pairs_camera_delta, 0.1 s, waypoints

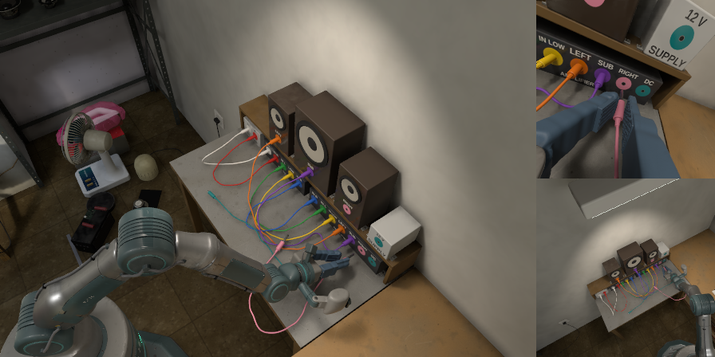R 214 237 1223, 83 -11 55, 50 57 -65, 12. Base. Camera 1167, -3 -62 -78

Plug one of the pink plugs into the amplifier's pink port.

position x=+10 y=-5 z=+0 rotation rx=+0.0 ry=+0.2 rz=+0.6 grip=-12 | base forward=+0 left=+0 turn_left=+0.0
